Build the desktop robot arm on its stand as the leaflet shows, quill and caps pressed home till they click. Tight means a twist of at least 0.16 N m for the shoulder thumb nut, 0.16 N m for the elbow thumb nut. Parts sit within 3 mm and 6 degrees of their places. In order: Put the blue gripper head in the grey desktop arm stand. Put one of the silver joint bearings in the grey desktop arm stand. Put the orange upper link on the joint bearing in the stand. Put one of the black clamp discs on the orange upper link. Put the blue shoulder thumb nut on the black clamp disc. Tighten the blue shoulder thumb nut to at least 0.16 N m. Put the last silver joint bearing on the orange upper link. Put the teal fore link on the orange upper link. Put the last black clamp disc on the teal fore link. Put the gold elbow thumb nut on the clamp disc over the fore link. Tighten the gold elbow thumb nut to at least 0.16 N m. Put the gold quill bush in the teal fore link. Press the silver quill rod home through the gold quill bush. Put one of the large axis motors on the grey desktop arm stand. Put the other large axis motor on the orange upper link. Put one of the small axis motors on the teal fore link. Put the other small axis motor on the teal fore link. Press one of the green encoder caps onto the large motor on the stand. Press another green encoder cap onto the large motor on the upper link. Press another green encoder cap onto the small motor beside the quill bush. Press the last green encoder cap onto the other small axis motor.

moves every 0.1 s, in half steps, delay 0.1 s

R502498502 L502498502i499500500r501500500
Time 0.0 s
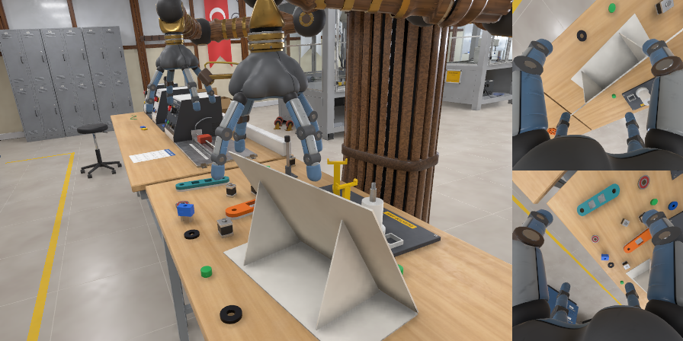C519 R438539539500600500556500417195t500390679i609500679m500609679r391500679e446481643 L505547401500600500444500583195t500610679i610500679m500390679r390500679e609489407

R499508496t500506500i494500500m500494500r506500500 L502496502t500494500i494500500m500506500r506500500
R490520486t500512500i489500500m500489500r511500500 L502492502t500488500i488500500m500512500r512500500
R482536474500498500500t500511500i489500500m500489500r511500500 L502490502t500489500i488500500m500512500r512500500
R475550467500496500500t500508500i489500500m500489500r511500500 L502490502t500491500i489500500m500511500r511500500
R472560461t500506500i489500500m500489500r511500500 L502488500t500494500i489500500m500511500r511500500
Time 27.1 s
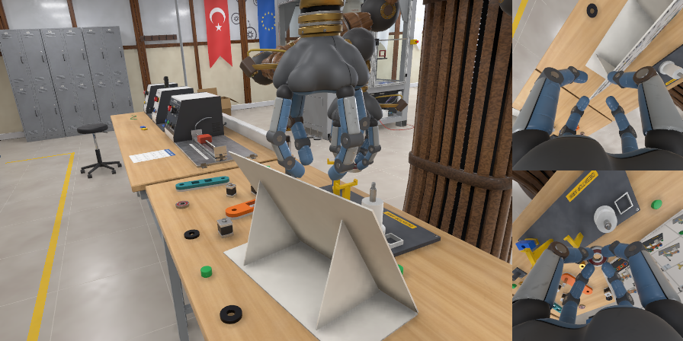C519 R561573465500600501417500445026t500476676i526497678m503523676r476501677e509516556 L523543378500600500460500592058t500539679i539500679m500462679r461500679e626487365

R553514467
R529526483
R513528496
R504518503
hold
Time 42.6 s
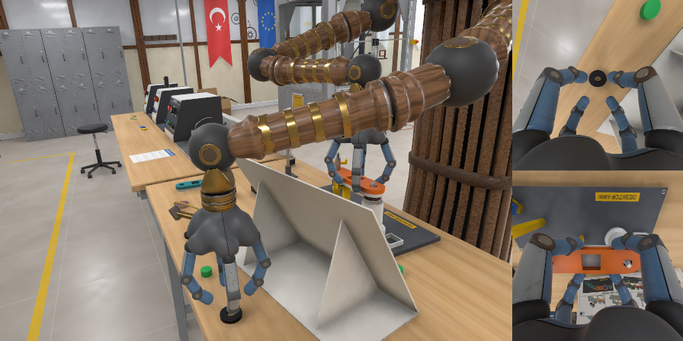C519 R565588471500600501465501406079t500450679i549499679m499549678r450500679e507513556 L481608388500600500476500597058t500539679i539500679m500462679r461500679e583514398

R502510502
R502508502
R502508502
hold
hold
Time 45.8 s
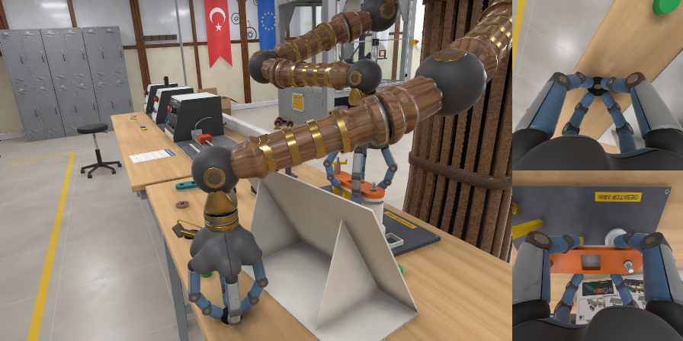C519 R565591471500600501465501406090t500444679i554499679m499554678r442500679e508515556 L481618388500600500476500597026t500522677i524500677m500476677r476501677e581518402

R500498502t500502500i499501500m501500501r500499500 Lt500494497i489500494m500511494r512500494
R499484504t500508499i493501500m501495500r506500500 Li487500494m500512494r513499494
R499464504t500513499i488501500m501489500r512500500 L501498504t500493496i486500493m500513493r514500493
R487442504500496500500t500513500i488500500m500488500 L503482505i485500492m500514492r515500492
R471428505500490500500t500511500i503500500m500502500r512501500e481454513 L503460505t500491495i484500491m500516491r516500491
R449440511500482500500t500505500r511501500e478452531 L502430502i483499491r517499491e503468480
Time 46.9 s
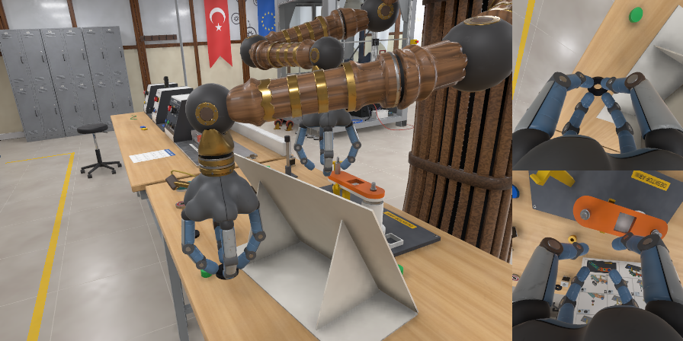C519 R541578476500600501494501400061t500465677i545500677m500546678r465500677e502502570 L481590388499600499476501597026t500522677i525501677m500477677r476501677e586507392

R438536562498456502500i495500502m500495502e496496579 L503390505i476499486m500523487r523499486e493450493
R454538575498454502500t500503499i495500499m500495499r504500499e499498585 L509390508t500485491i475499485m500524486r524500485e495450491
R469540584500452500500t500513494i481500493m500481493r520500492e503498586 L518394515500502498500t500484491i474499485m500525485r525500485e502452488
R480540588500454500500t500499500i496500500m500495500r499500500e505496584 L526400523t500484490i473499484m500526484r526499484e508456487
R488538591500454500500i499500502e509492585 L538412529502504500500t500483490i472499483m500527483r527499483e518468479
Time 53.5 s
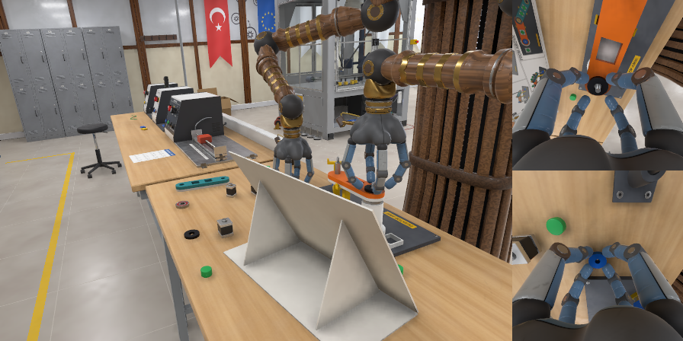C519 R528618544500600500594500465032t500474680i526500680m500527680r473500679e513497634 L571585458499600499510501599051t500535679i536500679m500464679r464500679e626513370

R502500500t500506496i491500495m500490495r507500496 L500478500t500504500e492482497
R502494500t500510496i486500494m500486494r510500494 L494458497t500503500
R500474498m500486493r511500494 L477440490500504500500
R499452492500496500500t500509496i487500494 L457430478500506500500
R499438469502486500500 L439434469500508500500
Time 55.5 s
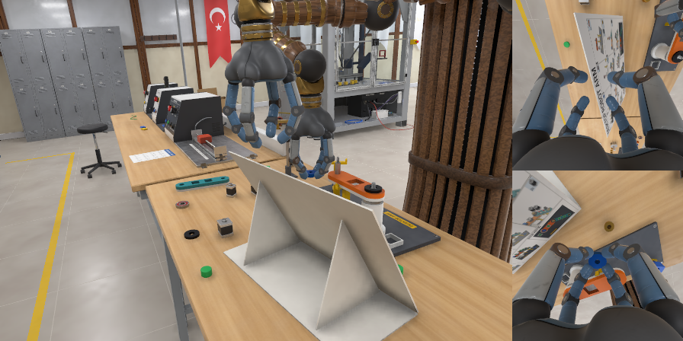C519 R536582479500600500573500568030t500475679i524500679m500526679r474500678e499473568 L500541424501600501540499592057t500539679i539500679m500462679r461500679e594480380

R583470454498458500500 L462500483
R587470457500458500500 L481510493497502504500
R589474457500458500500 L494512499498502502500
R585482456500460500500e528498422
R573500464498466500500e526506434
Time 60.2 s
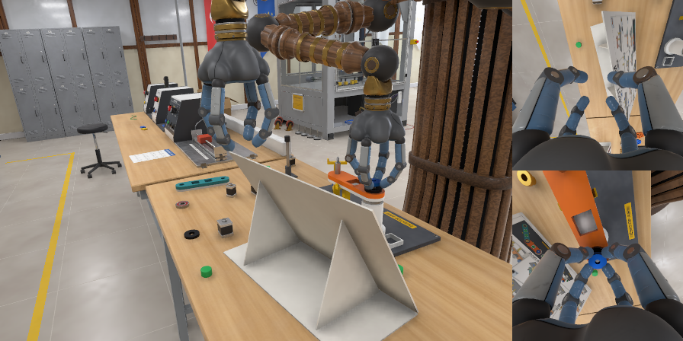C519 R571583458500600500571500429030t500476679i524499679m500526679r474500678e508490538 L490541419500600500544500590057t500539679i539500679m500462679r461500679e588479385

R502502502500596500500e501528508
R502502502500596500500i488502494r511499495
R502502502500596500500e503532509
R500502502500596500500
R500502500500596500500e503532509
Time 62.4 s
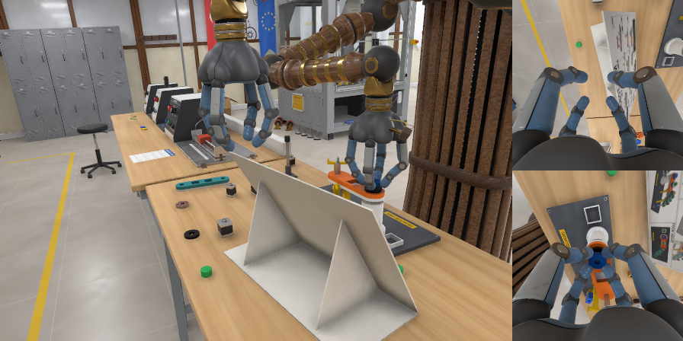C519 R571583458500600500415500552030t500475678i524500679m500526679r474500678e513518544 L490541419500600500544500590057t500539679i539500679m500462679r461500679e588479385

hold
R500500502t500505498i494500498m500493497r506500497
R499502504500496500500t500499500i499500500m500499500r501500500
R499500504500476500500i501500500m500501500r499500500
R501498504500452500500t500499500i502500500m500502500r498500500
R501498504498428500500t500499500i502500500m500503500r498501500e488468498
R499496504498412500500t500498500i502500500
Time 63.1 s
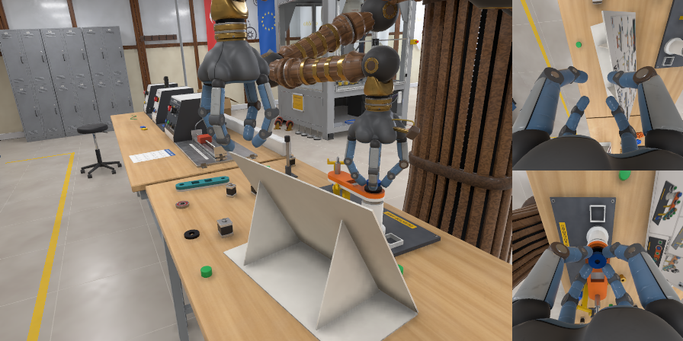C519 R571584458500600500404500529034t500473679i526500679m499527679r472499679e513517544 L490541419500600500544500590057t500539679i539500679m500462679r461500679e588479385

R501496504500406500500r500501500e489462496
R502498502500406500500t500499499r501500499
R500498502500406500500i502500500r501500500e491464494
R502500502500404500500m501500499r500499500
R502498502500404500500r499500500e493466495
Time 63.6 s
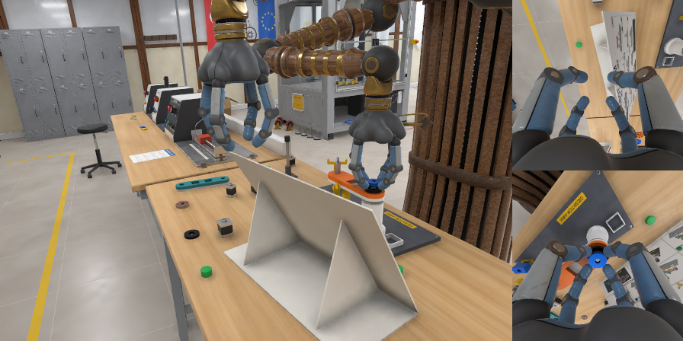C519 R571583458500600500418500443038t500471678i529500679m499529679r472500678e510506542 L490541419500600500544500590057t500539679i539500679m500462679r461500679e588479385

R501498504500404500500r499500500
R502496502500406498500e495468495
R502498502500406498500
R502498502500404500500
R500498502500404500500e497470493
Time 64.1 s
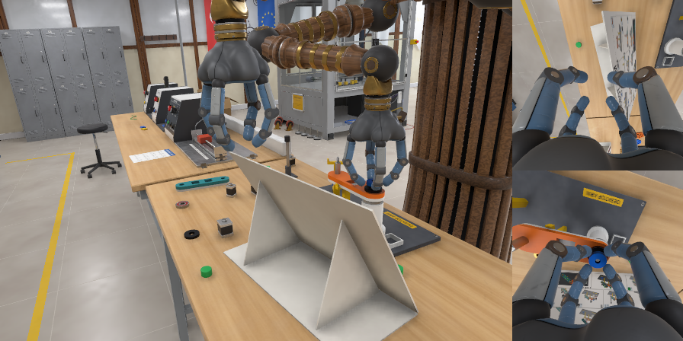C519 R571583458501600500496500400038t500471678i529500679m500529679r471500678e508497540 L490541419500600500544500590057t500539679i539500679m500462679r461500679e588479385

R500498502500406500500
R502498502500406500500
R502500502500406500500e499476494
R500498502500406500500
R502498502500404500500e499476496
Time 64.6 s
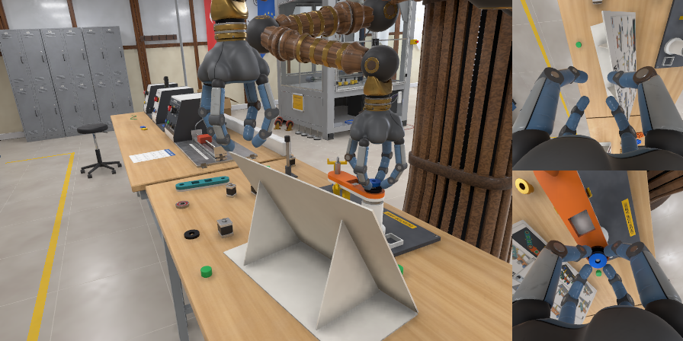C519 R571583458500600500577500436038t500471678i530500679m500529679r471500678e508490538 L490541419500600500544500590057t500539679i539500679m500462679r461500679e588479385

R501498504500404500500
R501498504500406500500e501480494
R502500502500406500500
R502498502498404500500e501480496
R502498502498404500500
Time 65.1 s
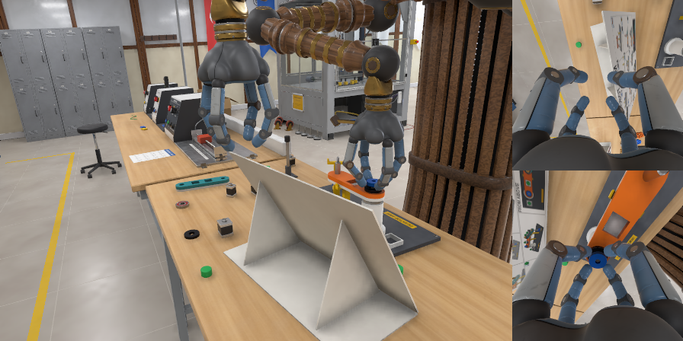C519 R571583458500600501597500522038t500471678i530500679m500529679r471500678e509484535 L490541419500600500544500590057t500539679i539500679m500462679r461500679e588479385

R502498502500406500500
R501498504500406500500e500486498
R499498504500406500500
R500498502500416500500e500486498
R502498502500430500500
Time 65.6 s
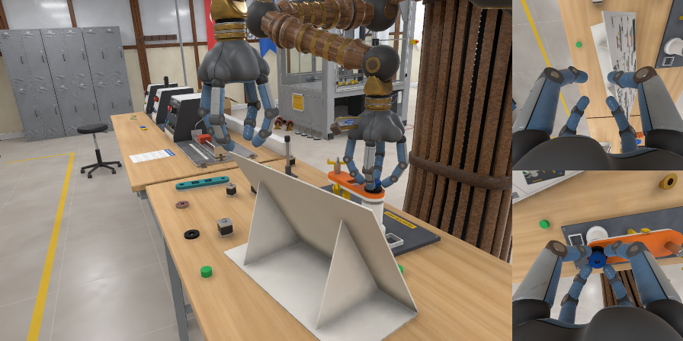C519 R571583458500600501543499590038t500471678i530500679m500529679r471500678e509479534 L490541419500600500544500590057t500539679i539500679m500462679r461500679e588479385

R502498502500456500500
R502500502500484500500
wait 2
Ri498500499
Rt500504500i494500499m500496500r504500500
R501498504498502500500
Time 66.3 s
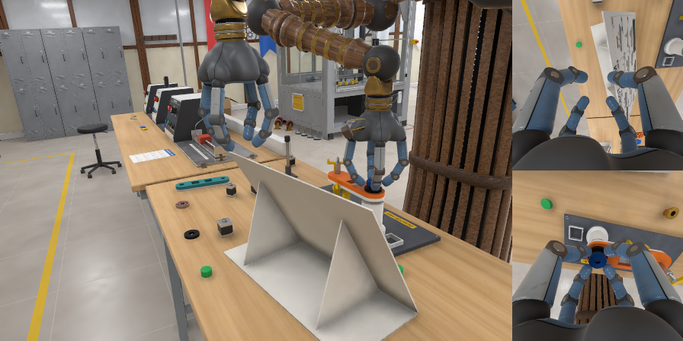C519 R571583458500600501517499599038t500471678i529500679m500529679r471500678e509478533 L490541419500600500544500590057t500539679i539500679m500462679r461500679e588478385

R501498504498508500500i495500500m500496500r504500500
R502498502500526500500t500499500i501500500m499500500r501500500e500502500
R502500502500548500500t500502499i496500498m500496498r504500498
R502500502500570500500t500505498i491500496m500491496r508500496
R500498502500586500500t500508496i488500494m500488494r512500494e497518508
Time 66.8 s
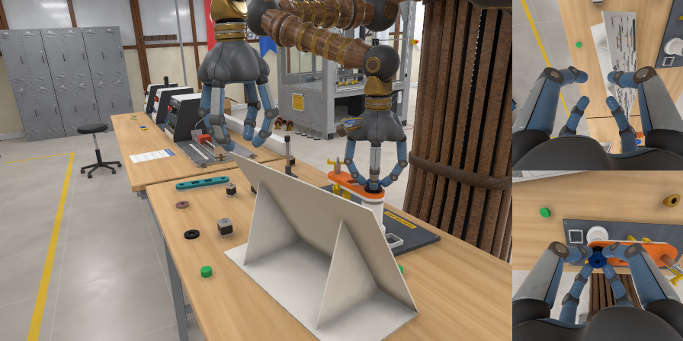C519 R571583458500600500537500593033t500474678i526500679m500527679r474500679e509478534 L490541419500600500544500590057t500539679i539500679m500462679r461500679e588479385

R500498502500594500500
R502498502500596500500t500506497i489501495r511499495e499516504
R502498502500596500500
R502498502500596500500m499490495
R502498502500596500500e499520506
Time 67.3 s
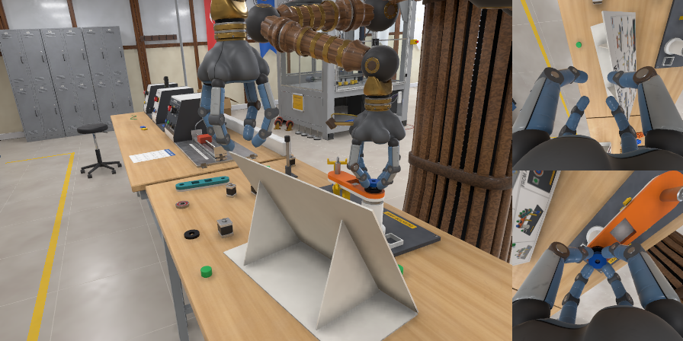C519 R571583458500600500595500531030t500475678i524499678m501525678r475501678e509483536 L490541419500600500544500590057t500539679i539500679m500462679r461500679e588478385

R500498502500594502500
R500498502500594502500e499518506
R500498502500596500500
R500498502500596500500e498526510
R500498502500594500500
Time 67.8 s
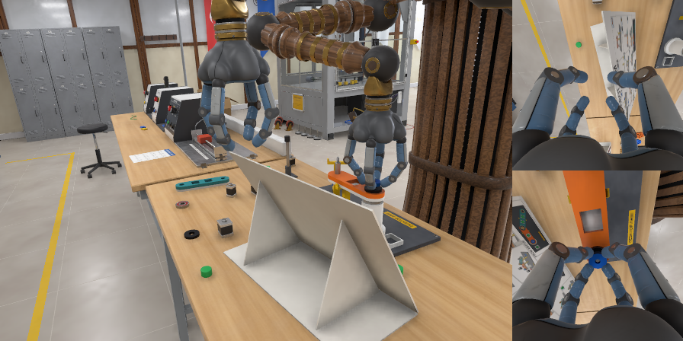C519 R571583458500600500582500443030t500475678i525499679m500525678r475500678e508489537 L490541419500600500544500590057t500539679i539500679m500462679r461500679e588479385

R501498504500594500500e498524512
R501498504500596500500
R502498502500596500500e501524508
R500498502500596500500
R499498504500594502500
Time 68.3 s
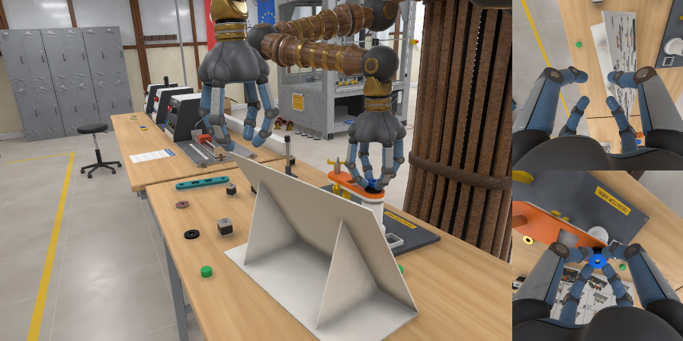C519 R571583458501600500505500400030t500475678i525499679m500525678r475500678e508496539 L490541419500600500544500590057t500539679i539500679m500462679r461500679e588479385

R501498504500594502500e503530509
R502498502500596500500
R502498502500596500500e505532509
R501498504500594500500
R501498504500594502500i488502494r510499495e504532511
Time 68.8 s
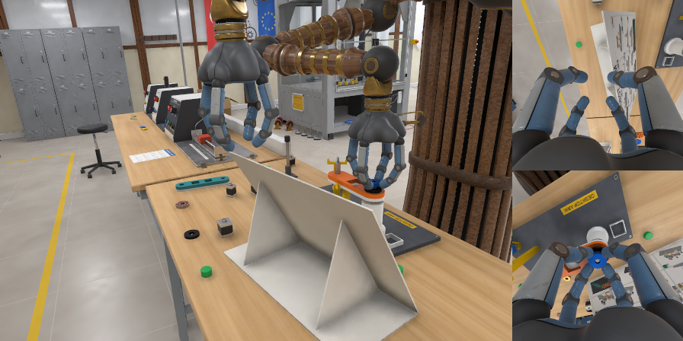C519 R571584458501600500424500435030t500475678i525499679m500525678r475500678e510504541 L490541419500600500544500590057t500539679i539500679m500462679r461500679e588479385

R502498502500596502500
R502498502500596500500e509534508
R501498504500594500500
R501498504500584502500e509532508
R501498504500570502500
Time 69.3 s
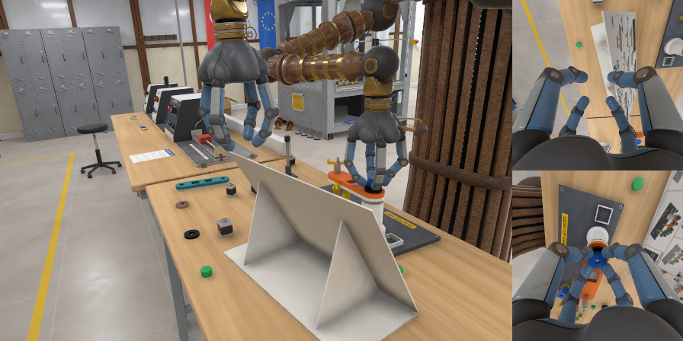C519 R571584458500600500402500521030t500475678i524500678m500525678r475500678e512514544 L490541419500600500544500590057t500539679i539500679m500462679r461500679e588479385

R502498502500544500500
R501498504500516500500
R501498504
hold
Ri490501495m500492496r509500496
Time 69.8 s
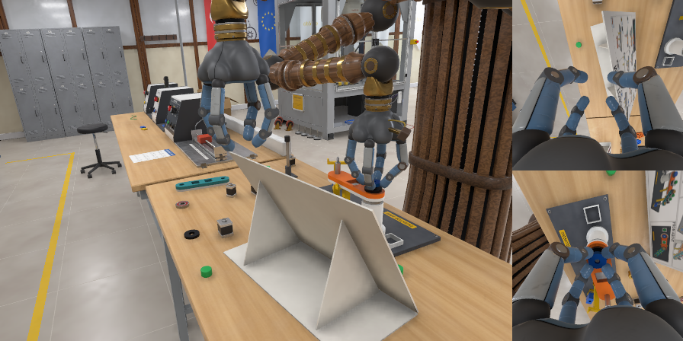C519 R571584458500600500415500553030t500475678i524500678m500525678r475500678e514519544 L490541419500600500544500590057t500539679i539500679m500462679r461500679e588479385

Rt500503499i495500498m500496498r504500498
R501498504500498500500t500499500i501500500m500501500r499500500
R501498504500482500500t500499500e494488501
R501498504500460500500t500498500i502500500m500502500r498500500
R502498502500434500500e491472496
R500498502500414500500r499500500
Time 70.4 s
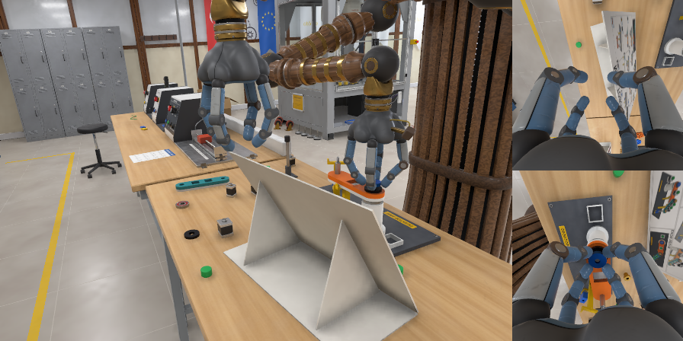C519 R571584458500600500408500540034t500473678i527500679m500526678r473500678e513517544 L490541419500600500544500590057t500539679i539500679m500462679r461500679e588479385

R500498502500406498500e489462494
R502498502500404498500
R502498502500404500500e491464492
R502498502500404500500
R500496502500404500500e493466495
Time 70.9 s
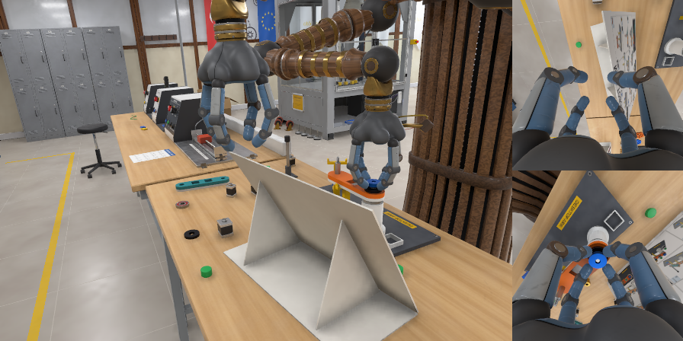C519 R571584458500600501411500454035t500472678i527500679m500528678r472500678e510507542 L490541419500600500544500590057t500539679i539500679m500462679r461500679e588479385

R501498504500404500500i501500500
R502498502500404500500e495468493
R500498502500406500500r499500500
R502498502500406498500e497474495
R502498502500404498500
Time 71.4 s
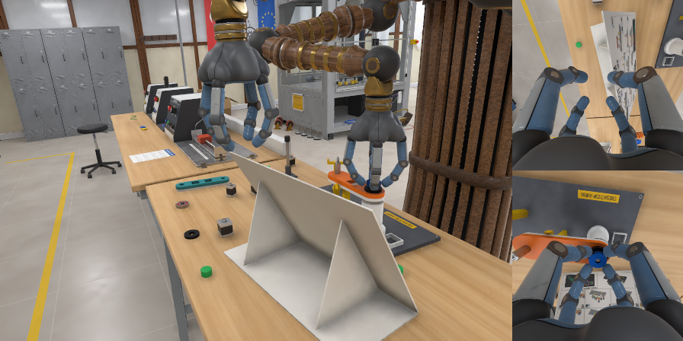C519 R571584458499600500483500402035t500472678i528500679m500528678r472500678e509498539 L490541419500600500544500590057t500539679i539500679m500462679r461500679e588479385

R502498502500404500500t500499500i501500500m500501500e497472495
R499498504500404500500
R502498502500404500500e499474494
R502500502500404500500m500501501
R502498502500404500500e499478496
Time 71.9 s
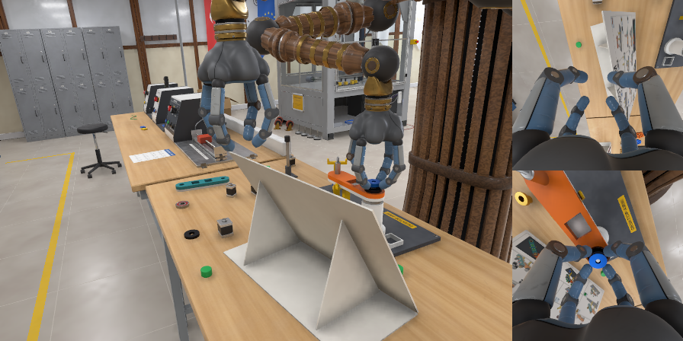C519 R571583458500600500568500427037t500471678i529500679m500528678r471500678e508490537 L490541419500600500544500590057t500539679i539500679m500462679r461500679e588479385

R502498502500404500500r499500501
R502498502500404500500e501480494
R501498504500406500500
R500498502498408500500e500482498
R502498502498408500500
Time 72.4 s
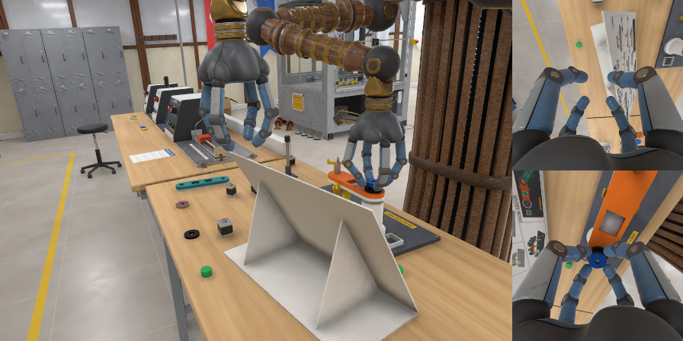C519 R571583458499600501599500510038t500471678i529500679m500529679r470500679e509484535 L490541419500600500544500590057t500539679i539500679m500462679r461500679e588479385

R501498504500408500500e501480496
R501498504500408500500
R500498502500410500500e500486498
R502498502500412500500
R502498502500422500500e500490498
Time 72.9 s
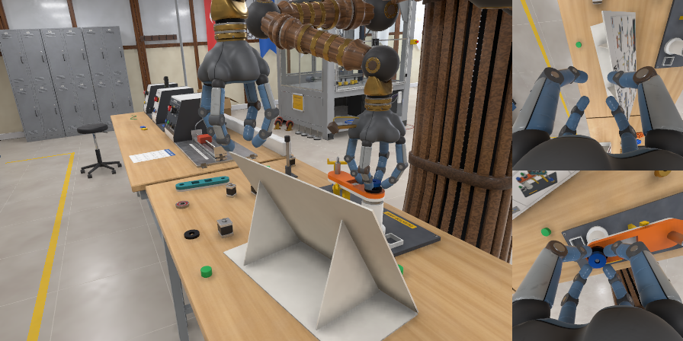C519 R571583458500600500555500583038t500471678i529500679m500529679r470500679e509479534 L490541419500600500544500590057t500539679i539500679m500462679r461500679e588478385

R501498504500440500500
R500498502500468500500
hold
R501500504
hold
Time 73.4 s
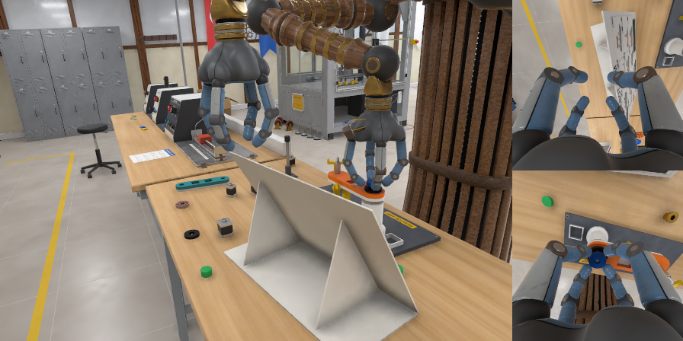C519 R571583458500600500513500599038t500471678i529500679m500529679r470500679e509477533 L490541419500600500544500590057t500539679i539500679m500462679r461500679e588479385

hold
Ri499500500m500499500r502500500
Rt500504501i495500500m500494500r506500500
hold
R502498502498502500500t500505501i495500500m500494500r506500500
R502498502498506500500t500502499i499500499m500498499r503500498
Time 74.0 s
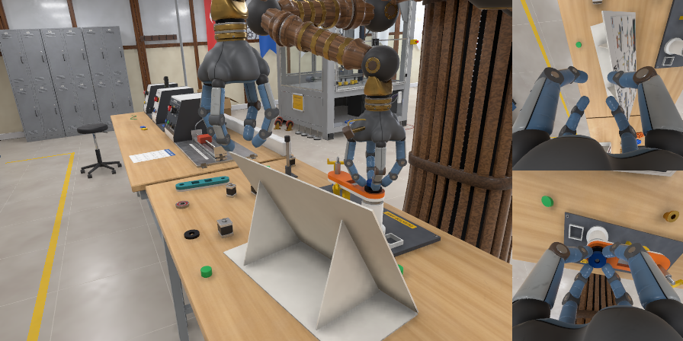C519 R571583458500600500513500599032t500474680i526500679m500526680r474500680e509477534 L490541419500600500544500590057t500539679i539500679m500462679r461500679e588479385

R502500502500526500500t500504497i494500497m500493496r507500496e500504500
R502500502500548500500t500507496i490500495m500489494r512500494
R502500502500570500500t500510495i487500494m499486493r514499493e497512506
R502498502500584500500t500509496m499487494
R502498502500590500500i488501494r513499494e497518508
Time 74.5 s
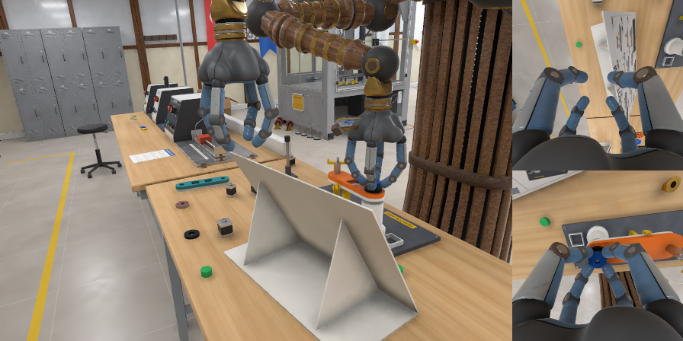C519 R571584458500600500554500584030t500475679i525500679m500525679r475500679e509479534 L490541419500600500544500590057t500539679i539500679m500462679r461500679e588479385

R502498502500592500500
R502498502500594500500e499518504
R502498502500594500500
R502498502500594500500e499522506
R502498502500596500500
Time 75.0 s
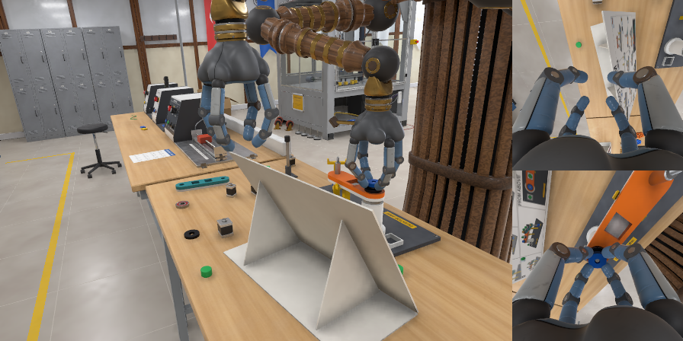C519 R571584458500600500599500511030t500475679i525500679m500525679r475500679e509484536 L490541419500600500544500590057t500539679i539500679m500462679r461500679e588479385

R502498502500596500500e499520506
R502498502500596500500
R502498502500596500500
R502498502500596500500e501526506
R502498502500596500500
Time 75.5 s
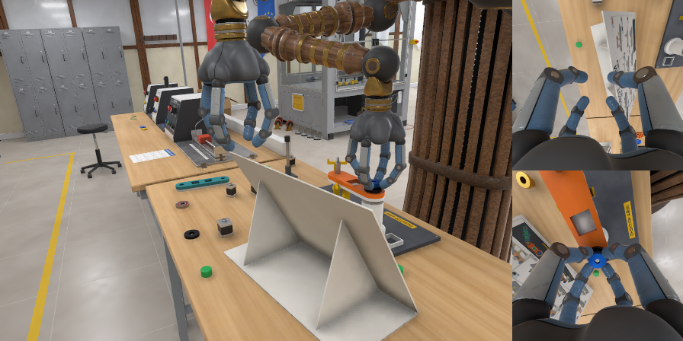C519 R571584458500600500569500427030t500475679i525500679m500525679r475500679e508490537 L490541419500600500544500590057t500539679i539500679m500462679r461500679e588479385

R502498502500596500500e501524506
R502498502500596500500
R502498502500596500500e500526510
R500498502500596500500
R500498502500596500500e503528509
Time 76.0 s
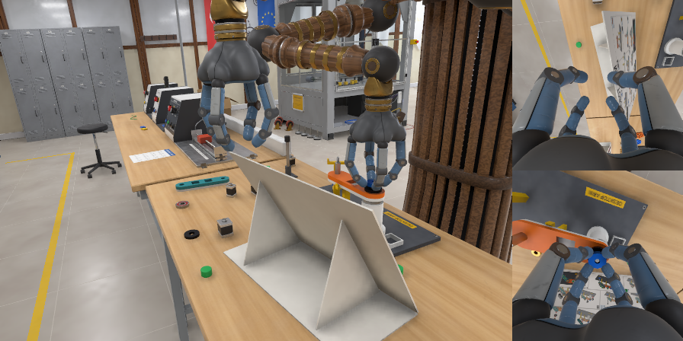C519 R571584458500600500483500401030t500475679i525500679m500525679r475500679e509497539 L490541419500600500544500590057t500539679i539500679m500462679r461500679e588479385

R500498502500596500500
R502498502500594500500
R502498502500594500500e504532511
R502498502500596502500
R501498504500596502500e506532509
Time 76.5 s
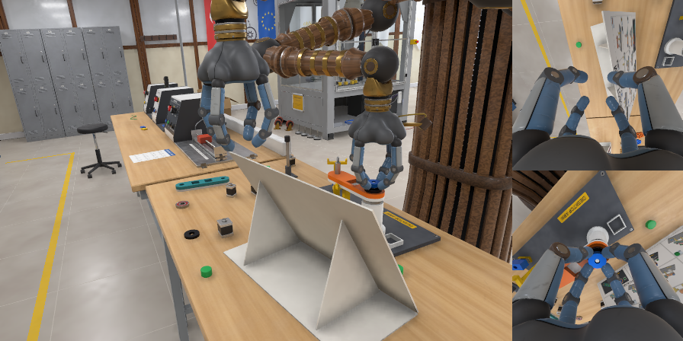C519 R571584458501600501412501453030t500475679i525500678m500524679r475500679e510506541 L490541419500600500544500590057t500539679i539500679m500462679r461500679e588479385

R502498502498596500500
R502498502498596500500e508536512
R499498504500588500500i489499495
R502498502500574500500
R502498502500550502500e506518503
